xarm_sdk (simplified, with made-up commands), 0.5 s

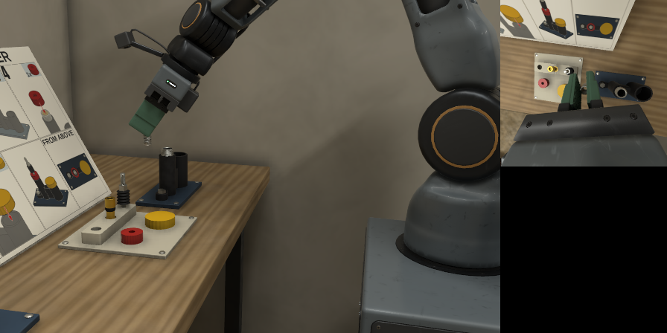R 552 -92 152, 54 17 -83, 31 -95 0, 13. Camera 186 741 318, 21 -94 -25, -97 -22 3
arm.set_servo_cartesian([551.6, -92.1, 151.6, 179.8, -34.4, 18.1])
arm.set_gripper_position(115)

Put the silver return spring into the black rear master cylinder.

arm.set_servo_cartesian([544.7, -170.6, 143.1, 179.8, -34.2, 9.2])
arm.set_gripper_position(2)
